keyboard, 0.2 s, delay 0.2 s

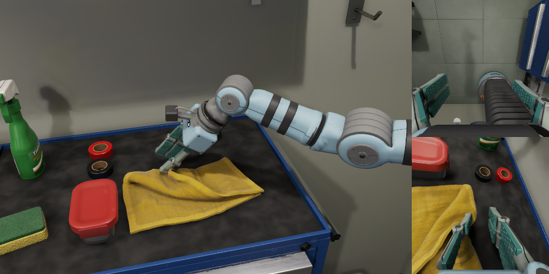R -93 490 660, -61 77 19, -5 -27 96, 34. L 124 546 -107, 0 100 0, -21 0 98, 120. Camera 1496, -1 55 84, 100 2 0

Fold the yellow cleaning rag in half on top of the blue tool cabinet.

R> d4 r13 s7 k1 l1
